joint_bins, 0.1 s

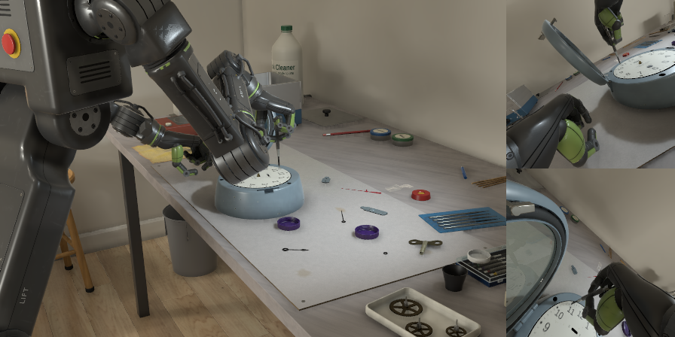R joints 26 16 -39 106 -12 -102 61, 496 -166 126, 5 -11 -99, 86 -50 9, 0, tips 18 36 106, 19 53 108, 7 45 63, -10 43 56, -22 42 51. L joints 49 40 -96 98 -13 -25 92, 449 46 25, 16 -34 -93, -83 47 -31, 3, tips 17 -34 107, 18 -60 107, 6 -43 74, -10 -40 66, -21 -39 59. Torso joints 472. Base. Camera -638 -989 554, 74 59 -33, 61 -79 -4

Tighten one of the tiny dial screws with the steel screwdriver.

126 145 129 135 155 156 101 0 128 128 128 128 128 128 128 128 128 128 128 128 128 128 128 128 128 128 128 128 128 128 8 128 128 128 128 128 128 128 128 128 128 128 128 128 128 128 128 128 128 128
